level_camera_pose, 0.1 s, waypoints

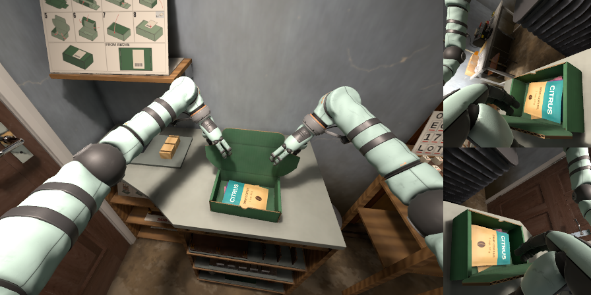R 190 405 404, -12 97 23, -89 0 -45, 67, tips 13 -1 104, 17 79 105, 4 79 105. L -20 404 446, 19 97 17, -66 0 76, 67, tips 12 1 104, 18 -79 105, 3 -79 105. Base. Head 8 34. Camera 1367, -1 66 75, 100 2 0
R548601351488597523411500455067t500500500i500500500m500500500 L495601362519597517434500576067t500500500i500500500m500500500 B500500500 E500500

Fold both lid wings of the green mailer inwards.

R548601351490597524408500461058t500505500i500495500m500495500 L495601361519597518430500571062t500495500i500503500m501501500 B500499500 E497502
